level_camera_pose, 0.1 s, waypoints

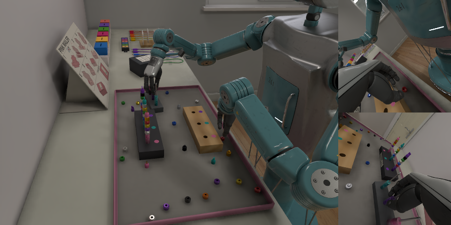R -54 476 917, 0 100 0, -49 0 -87, 8, tips 16 34 125, 24 57 126, 6 57 126. L 199 493 676, 0 100 0, 0 0 -100, 27, tips 15 -26 124, 24 -68 125, 6 -68 125. Base. Camera 547, 1 54 84, 100 -3 0
R487619479500600500451500413008t500500500i500500500m500500500 L550623419500600500500500400027t500500500i500500500m500500500 B500500500

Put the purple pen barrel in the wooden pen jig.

R487619479500600500451500413000t500506498i499497499m500496498 Lt500501500m500501500 B501500500
